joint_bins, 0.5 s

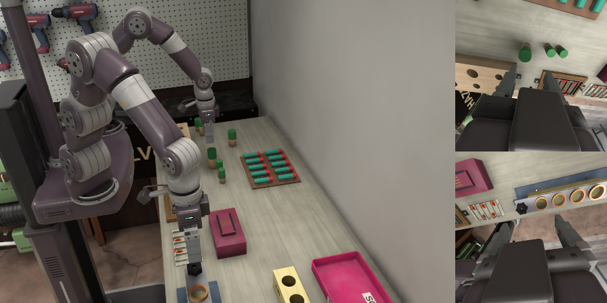R joints 47 23 -5 118 0 44 -47, 305 -451 223, 0 0 -100, 0 -100 0, 94. L joints -5 18 22 104 1 36 5, 422 153 157, 0 -1 -100, 1 -100 1, 57. Torso joints 759. Base. Camera 302 -1106 843, 13 85 -52, 98 -18 -6

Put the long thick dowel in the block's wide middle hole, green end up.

128 128 128 128 128 128 128 255 135 142 135 122 126 113 124 155 128 128 128 128
